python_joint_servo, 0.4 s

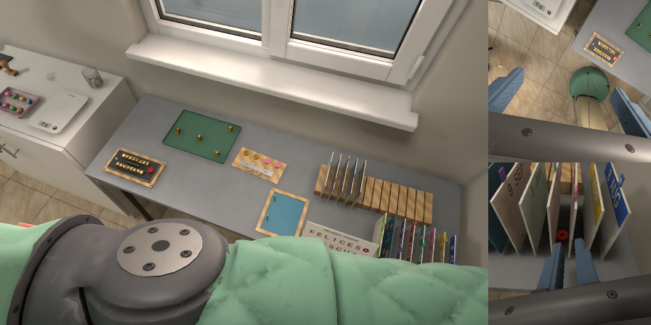R joints 54 90 -147 98 -70 -69 155, 214 -811 834, 85 -27 -46, -16 -95 27, 15. L joints 114 69 -101 111 102 -98 43, 678 422 1416, 0 0 -100, 0 -100 0, 110. Torso joints 915. Base. Camera 46 -337 1783, 51 7 -85, 7 -100 -4
right.servo_j([0.940, 1.577, -2.573, 1.709, -1.219, -1.203, 2.714])
right.gripper.move(0.015)
left.servo_j([1.988, 1.197, -1.755, 1.943, 1.785, -1.704, 0.746])
left.gripper.move(0.110)
torso.move(0.915)
base.move(0.000, 0.000, 0.000)

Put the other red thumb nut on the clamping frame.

right.servo_j([0.881, 1.534, -2.551, 1.700, -1.192, -1.285, 1.945])
left.servo_j([1.988, 1.199, -1.755, 1.945, 1.785, -1.705, 0.746])
